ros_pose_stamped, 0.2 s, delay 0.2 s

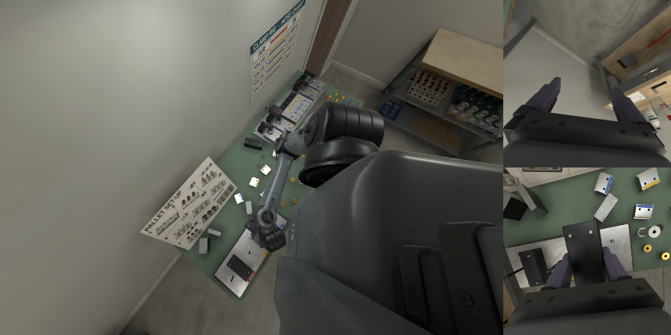R 142 -73 178, 24 -13 -96, -45 -89 0, 56. L 336 423 304, 36 22 -91, -14 97 18, 94. Base. Head -80 69. Camera 169 -55 997, 6 -36 -93, -98 -17 0
right_pose: {position: {x: 0.1423, y: -0.0734, z: 0.1779}, orientation: {x: 0.964, y: -0.230, z: 0.132, w: 0.034}}
right_gripper: {position: 0.0559}
left_pose: {position: {x: 0.3361, y: 0.4227, z: 0.3044}, orientation: {x: -0.050, y: 0.975, z: 0.102, w: 0.189}}
left_gripper: {position: 0.0940}
base: {forward: 0.0000, left: 0.0000, turn_left: 0.000}
head: {pan: -1.397, tilt: 1.200}

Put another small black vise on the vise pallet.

right_pose: {position: {x: 0.1395, y: -0.0126, z: 0.1405}, orientation: {x: 0.965, y: -0.225, z: 0.133, w: 0.033}}
right_gripper: {position: 0.0458}
left_pose: {position: {x: 0.3368, y: 0.4226, z: 0.3044}, orientation: {x: -0.050, y: 0.975, z: 0.102, w: 0.189}}
base: {forward: 0.0000, left: -0.0002, turn_left: 0.000}
